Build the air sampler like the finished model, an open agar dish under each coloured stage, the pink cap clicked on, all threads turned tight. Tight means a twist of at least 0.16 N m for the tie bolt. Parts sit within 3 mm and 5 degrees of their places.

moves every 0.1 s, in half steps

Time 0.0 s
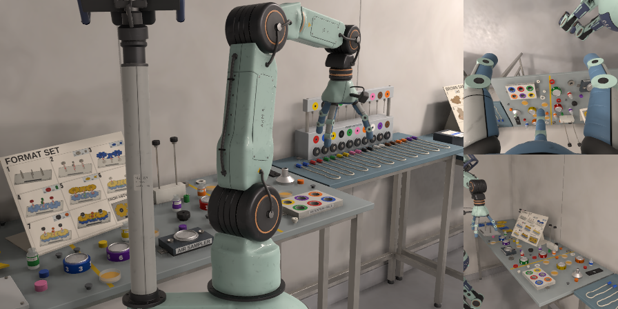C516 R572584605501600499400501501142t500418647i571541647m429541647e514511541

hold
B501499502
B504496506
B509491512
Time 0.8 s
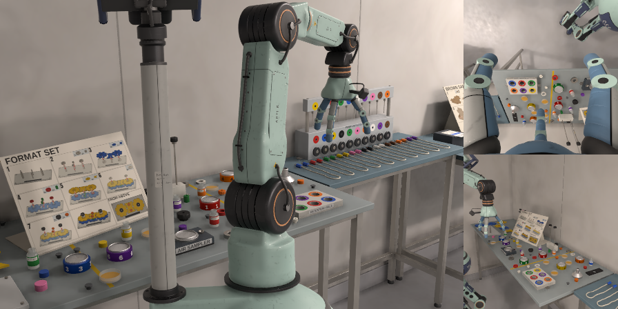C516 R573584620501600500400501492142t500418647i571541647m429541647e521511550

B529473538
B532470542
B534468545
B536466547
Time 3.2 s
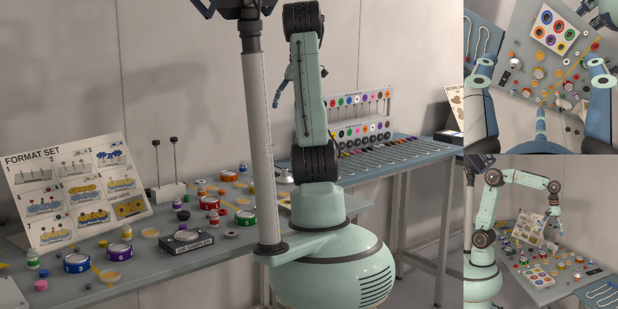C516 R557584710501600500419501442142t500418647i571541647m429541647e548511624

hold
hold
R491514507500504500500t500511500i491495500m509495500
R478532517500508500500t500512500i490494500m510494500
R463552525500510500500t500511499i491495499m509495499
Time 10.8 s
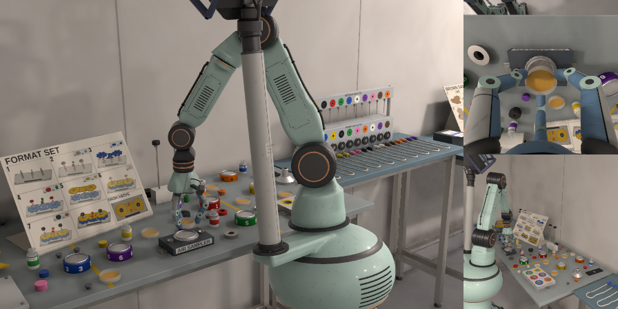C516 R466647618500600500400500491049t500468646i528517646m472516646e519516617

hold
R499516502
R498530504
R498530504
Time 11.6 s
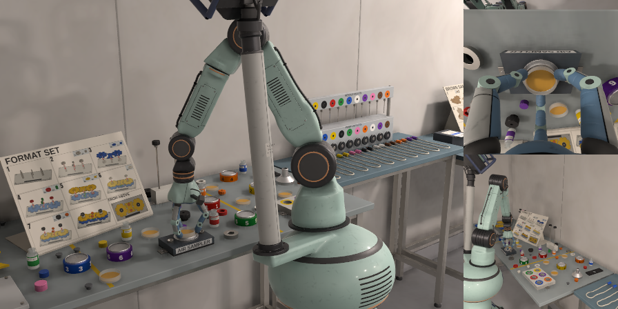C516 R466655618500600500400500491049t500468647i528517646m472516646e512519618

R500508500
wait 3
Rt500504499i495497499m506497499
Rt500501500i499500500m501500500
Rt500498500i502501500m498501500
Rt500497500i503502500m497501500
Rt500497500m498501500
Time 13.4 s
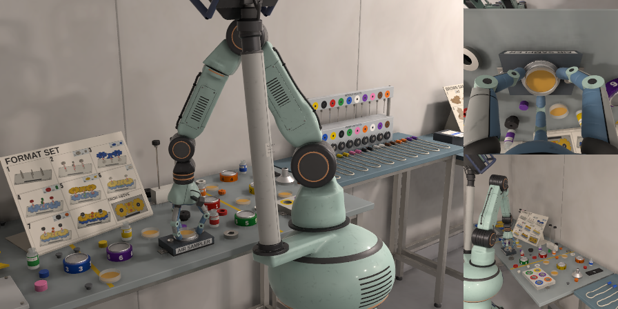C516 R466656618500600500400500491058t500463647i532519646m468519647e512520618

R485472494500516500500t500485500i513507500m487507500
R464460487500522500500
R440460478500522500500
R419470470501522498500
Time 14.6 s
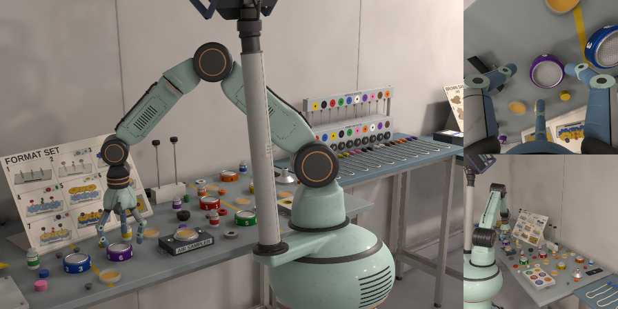C516 R422654603501600500408501538087t500448647i545526646m455526647e488535609

R489508495499510502500
R494504498
hold
R500500500
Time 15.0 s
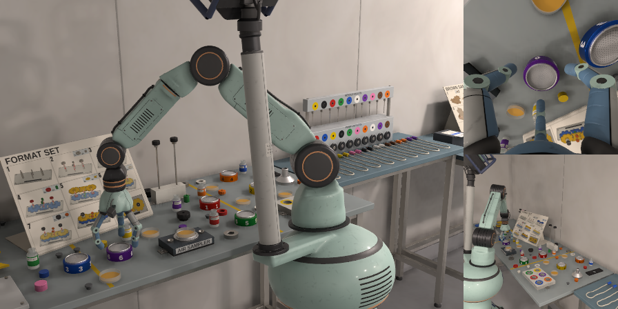C516 R420655602500600500409500542087t500448647i545526646m455526647e487537609

hold
hold
hold
R498518504
R498534506t500506500i495497500m505497500
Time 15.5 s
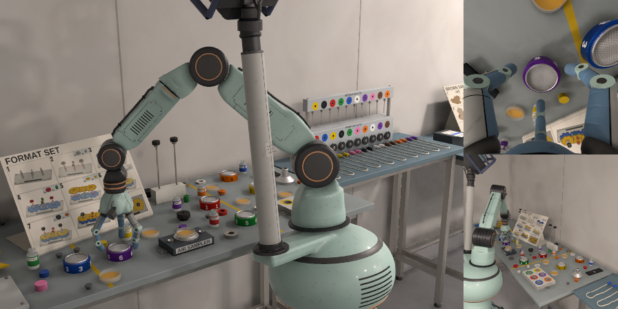C516 R420657602500600500409500542087t500449647i545526646m456526647e486537609

R498538504t500512500i489494500m511494500
R499532502t500512500
R500518500t500502500i497498500m503499500
R500506500t500506498i492495498m508495498
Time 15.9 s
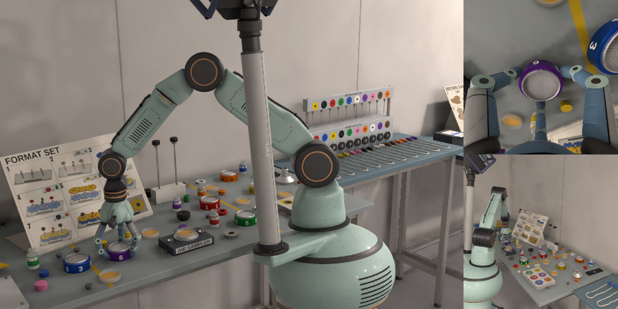C516 R420662603500600500409500542070t500457647i537522646m463522647e483541609

Rt500513497i484491496m515491496
Rt500516496i480488494m520488494
Ri481489495
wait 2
R500478500
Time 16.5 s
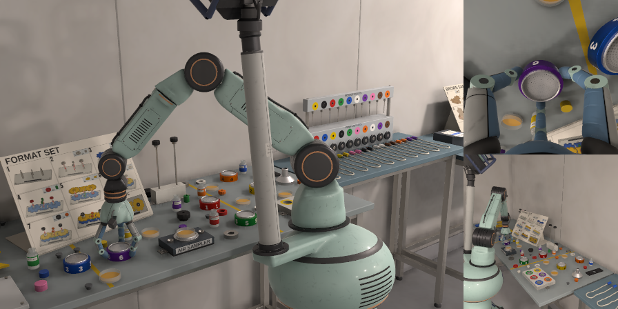C516 R420662603500600500409500542066t500459646i535520646m465520646e483541609

R502454501
R510438502500494500500
R521436507501488498500
R543446516500482500500
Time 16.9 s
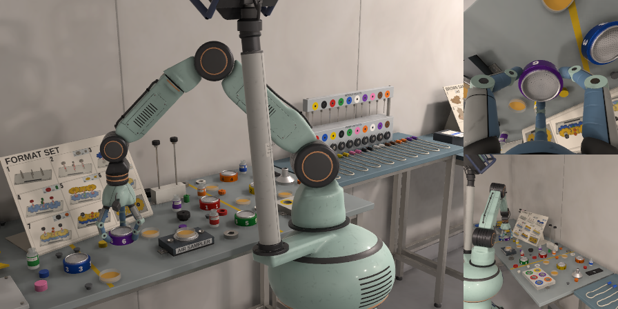C516 R424649604500600500407500537066t500459646i535520646m465520646e490534610

R568462525500478500500
R585474530500476500500
R592482533501476498500
R596492535501476498500
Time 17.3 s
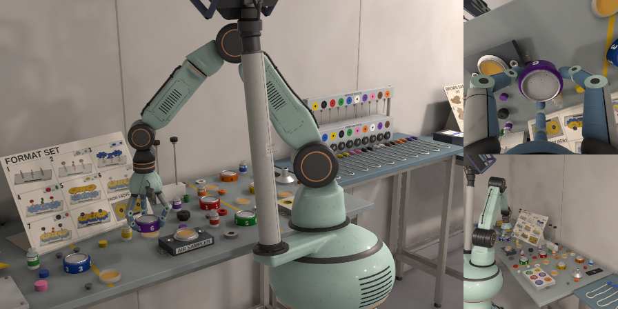C516 R442644610500600500402500519066t500459646i535520646m465520646e504523613

R596500535501474498500
R592504533501474498500
R583506529500476500500i482489495m518488495
R562506522500478500500
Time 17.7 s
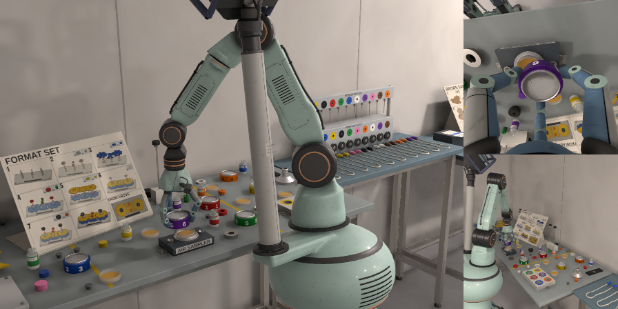C516 R462646617499600500400499500066t500459646i535520646m464520646e517517616

R538504512501480498500
R519502506501486498500
R509502504501494498500
hold
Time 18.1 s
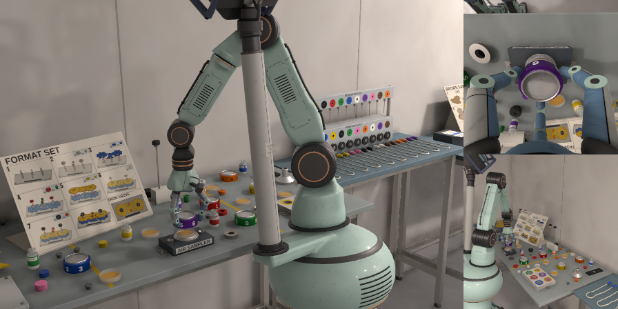C516 R466646618500600500400500492066t500459646i535520646m464520646e520516617

hold
hold
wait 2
R501512498
R501526498
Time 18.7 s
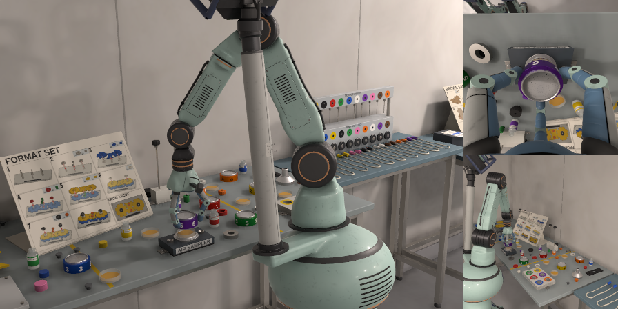C516 R466647618500600500400500492066t500459646i535520646m464520646e519516617

R500530500
R500526500
R500522500
R500516500
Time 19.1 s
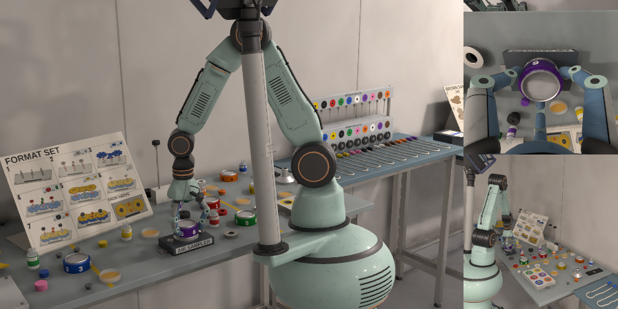C516 R466653618500600500400500492066t500459646i535520646m464520646e514518618

R500512500
R500510500
hold
hold
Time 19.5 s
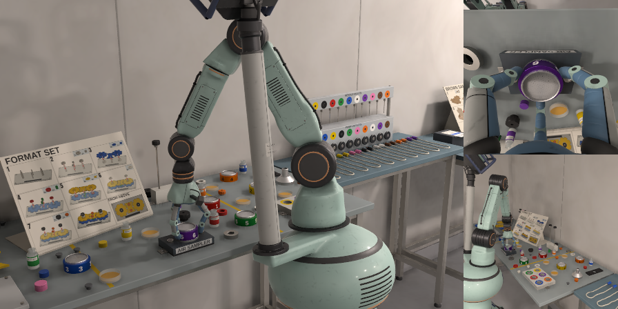C516 R466655618500600500400500492066t500459646i535520646m464520646e512519618

hold
Rt500511498i487491497m514491497
Rt500504499i495497499m505497499
Rt500499500i501501500m499500500
R500502500t500497500i503502500m497502500
Rt500497500
hold
Rt500499500
Ri501500500
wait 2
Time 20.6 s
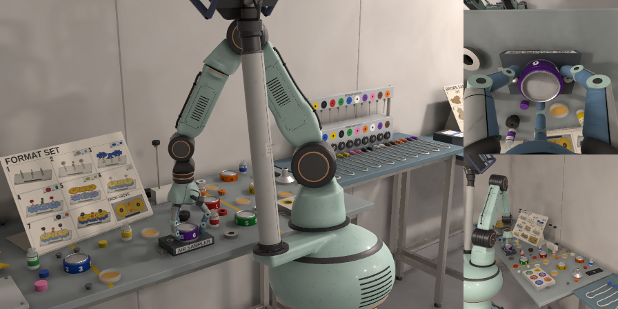C516 R466655618500600500400500492073t500455646i538522646m461522646e512519618

R497478501t500496500i504502500m496502500
R495458502
R485454509m497502500
R470462520t500505500i497498500m504498500
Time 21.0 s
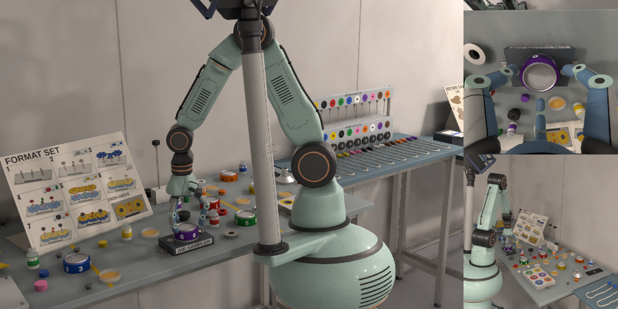C516 R464648619500600500400500492080t500452646i541524646m458524646e517517617

R446478534t500505500i494497500m506497500
R429494544i496498500m504498500
R423512548t500505500i494497500m506497500
R426528546t500511499i488493498m513493498
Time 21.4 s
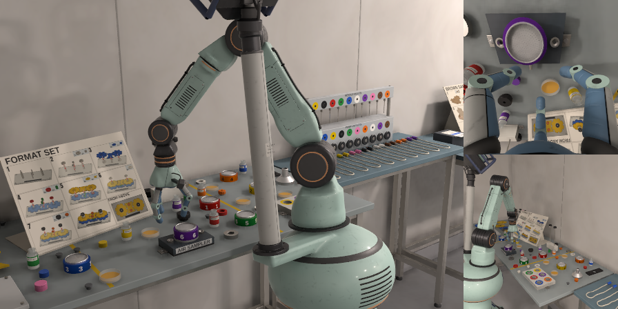C516 R450647628501600500400501492069t500457646i536521646m463521646e509521620

R436544542t500500501i501500500m499500500
R446554535t500496501
R461544525m493504501
R477528514t500498500i503502501
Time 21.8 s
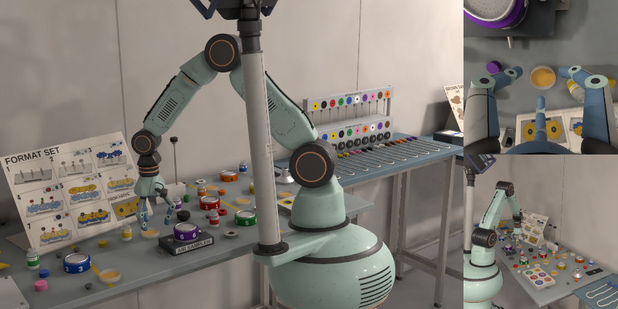C516 R439656635501600500400501492068t500458647i536521646m464521646e497531625

R489514506
R494508504
hold
hold
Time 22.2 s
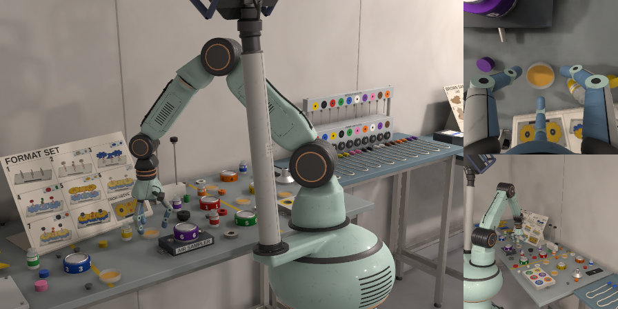C516 R437658637500600500400500492070t500457647i537521647m463521647e495533626

hold
hold
hold
R502510501499498502500
R501520503t500507500i495497500m505497500
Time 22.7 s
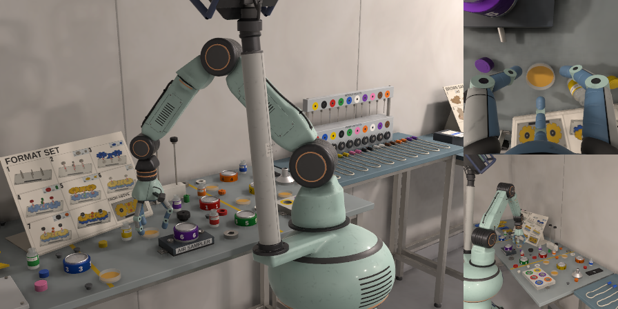C516 R437660637500600500400500491070t500457647i537521647m463521647e495533626

R501522503t500502500i498499500m502499500
R499518502t500506499i493496499m507496499
R500510500t500506500i495497500m505498500
Rm504498500
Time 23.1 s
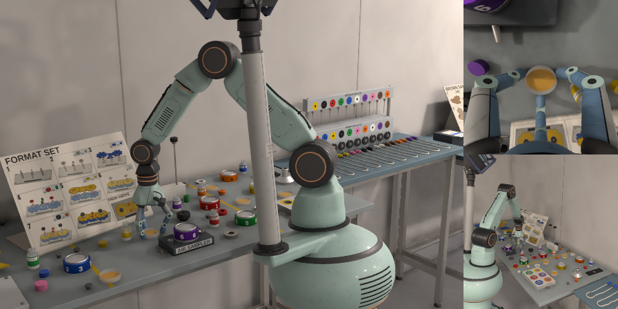C516 R437663637500600500400500491055t500465647i531518647m469518646e493535626

Rt500504500i496498500m504498500
R500500500t500504500i495498500m504498500
Rt500501500i499500500m501499500
Rt500504499i496498499m504498499
Rt500508497i491495497m508495497
Rt500510497i488493496m511493496
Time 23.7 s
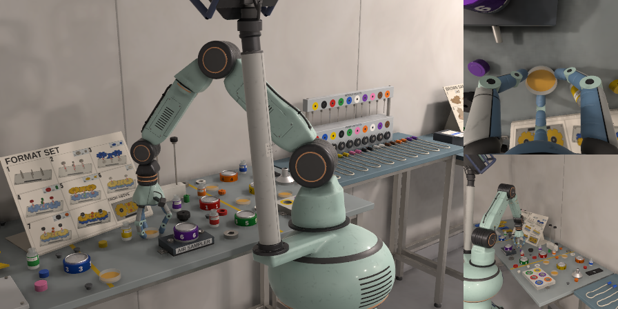C516 R437663637500600500400500491050t500468647i529517647m471517646e493535626

hold
hold
hold
R500478500
R503456499
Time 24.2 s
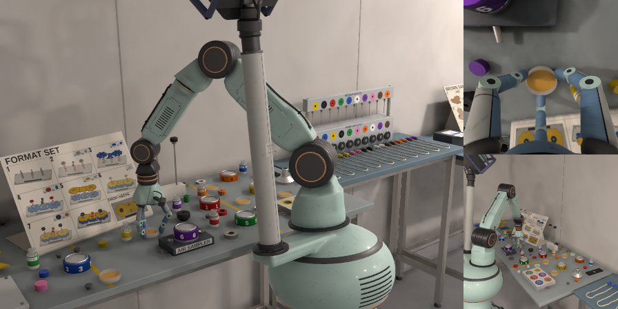C516 R437661637499600500400499491049t500469646i529517647m471517646e494534626

R509440495
R517436490
R535444478
R554456465
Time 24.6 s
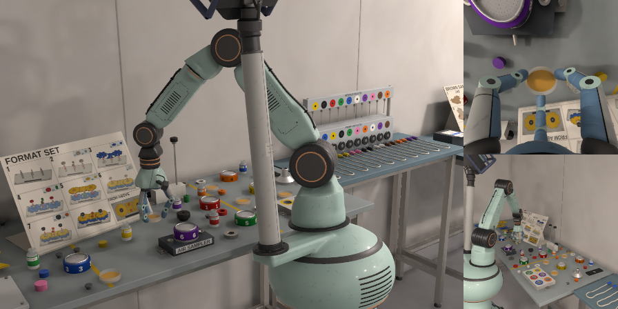C516 R441648634499600500400499491049t500469646i529517647m471517646e503526623

R570468454
R578478451
R578486451
R572490455
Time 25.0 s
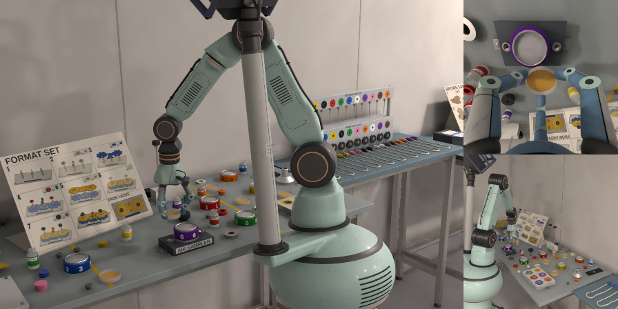C516 R457643624499600500400499491049t500469646i529517647m471517646e517517618

R551494467
R531496478
R515498489
R508500497
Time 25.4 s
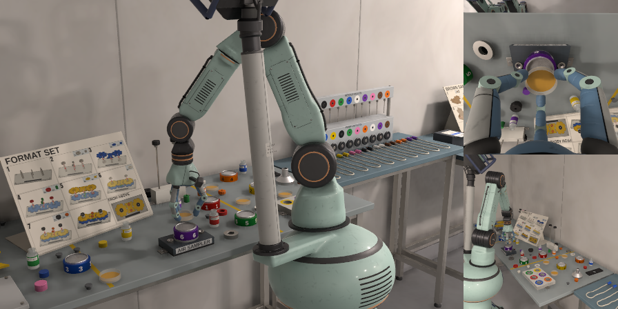C516 R465642619499600500400499491049t500469646i529517647m471517646e523514616

R503500499
hold
hold
R500500500
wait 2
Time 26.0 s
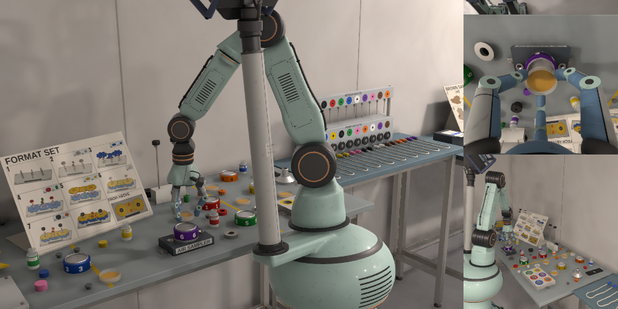C516 R466642618499600500400499491049t500469646i529517647m471517646e523514616

R501512498
R503524499
R502528501
R500524500
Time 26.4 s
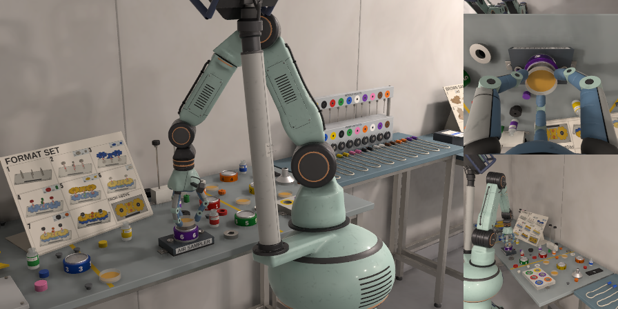C516 R466647618500600500400500491049t500469646i529517647m471517646e520515617

R500518500
R500514500
R500510500i489493496m511494497
R500508500
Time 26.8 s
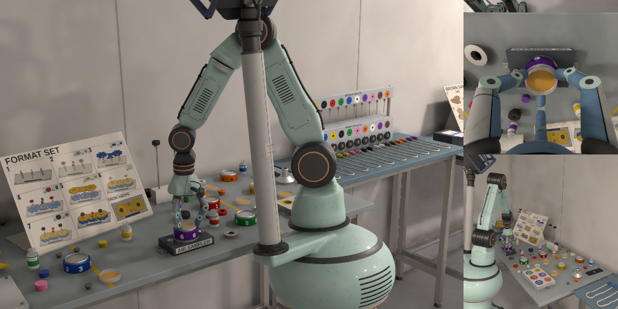C516 R466650618499600500400499491049t500469646i529517646m472517646e517517617

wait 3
Rt500504499i494497499m505497499
Rt500500501i499500500m501500500
Rt500498500i502501500m498501500
Rt500497500i503502500m497502500
Ri502501500
hold
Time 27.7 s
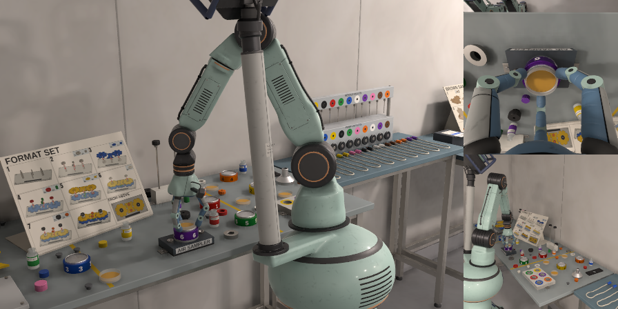C516 R466650618499600500400499491056t500465647i531518647m469519646e517517617

Rt500498500m500499500
Rm500499500
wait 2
R509482508t500489500i510506500m490506500
R521466518t500484500i514508500m487508500
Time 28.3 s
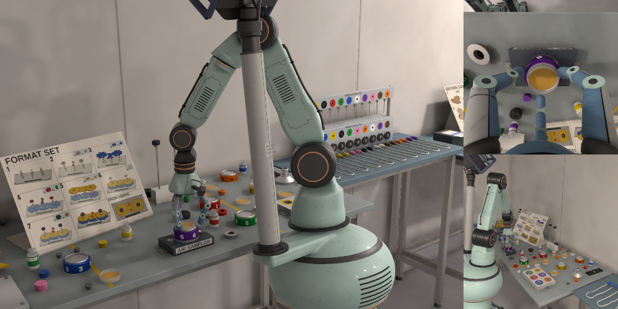C516 R467647620499600500400499491068t500458647i536521647m464521647e519516617

R540466534
R554476551
R568488564i502501500
R574498571
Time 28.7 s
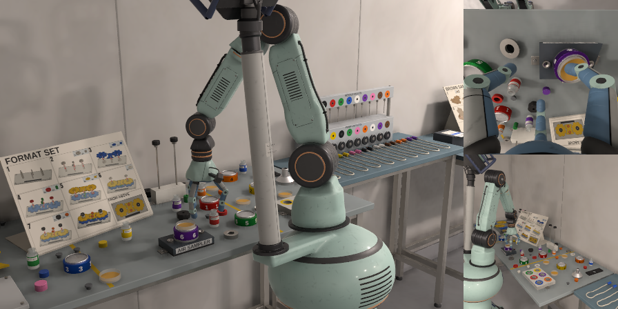C516 R480643631499600499400499491088t500448647i545526647m456526646e531512618

R576506572
R576510572m499500500
R578518573
R576524572
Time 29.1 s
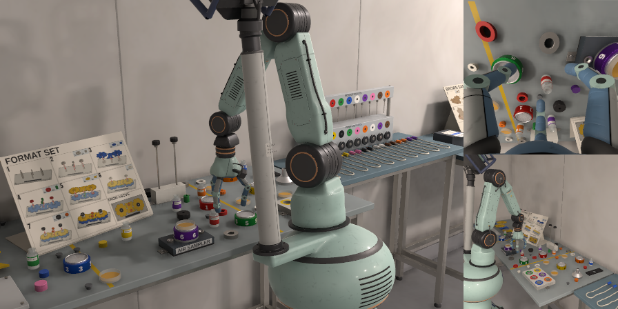C516 R497646646499600499400499491088t500448647i545526647m455526646e537511620

R569534567
R562542559
R544536540
R527524524
